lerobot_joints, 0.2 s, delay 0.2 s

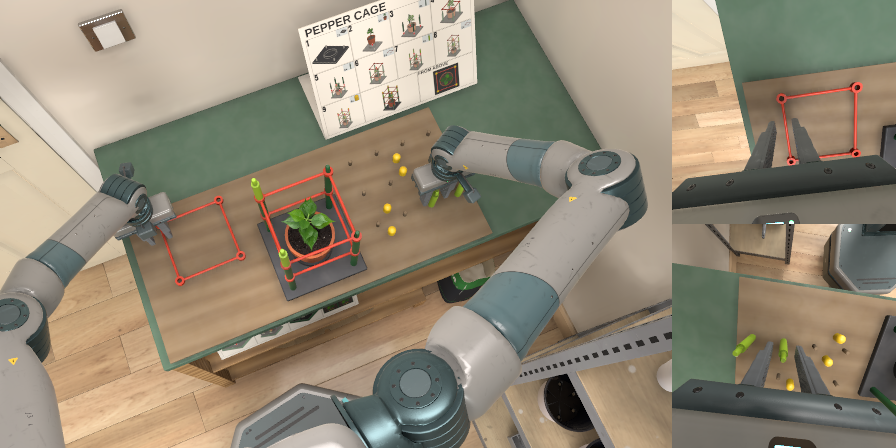R joints 63 78 -106 93 -100 47 30, 416 -603 69, 0 0 -100, 18 98 0, 41. L joints 73 -1 -116 51 92 -60 46, 675 -21 62, 0 0 -100, -16 -99 0, 30. Torso joints 911. Base. Camera 114 -140 1428, 26 -16 -95, -54 -84 0
{"right_j1.pos": 62.6, "right_j2.pos": 78.0, "right_j3.pos": -106.4, "right_j4.pos": 92.8, "right_j5.pos": -100.4, "right_j6.pos": 47.3, "right_j7.pos": 30.1, "right_grip.pos": 32, "left_j1.pos": 73.4, "left_j2.pos": -1.0, "left_j3.pos": -115.8, "left_j4.pos": 51.1, "left_j5.pos": 92.1, "left_j6.pos": -59.8, "left_j7.pos": 46.4, "left_grip.pos": 23, "t1.pos": 911.0, "forward.pos": 0.0, "left.pos": 0.0, "turn_left.pos": 0.0}

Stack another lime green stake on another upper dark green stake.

{"right_j1.pos": 62.1, "right_j2.pos": 77.7, "right_j3.pos": -106.5, "right_j4.pos": 92.5, "right_j5.pos": -100.4, "right_j6.pos": 46.8, "right_j7.pos": 30.2, "right_grip.pos": 0, "left_j1.pos": 73.4, "left_j2.pos": -1.0, "left_j3.pos": -115.8, "left_j4.pos": 51.0, "left_j5.pos": 92.1, "left_j6.pos": -59.8, "left_j7.pos": 46.3, "left_grip.pos": 23, "t1.pos": 911.0, "forward.pos": -0.1, "left.pos": 0.0, "turn_left.pos": 0.0}
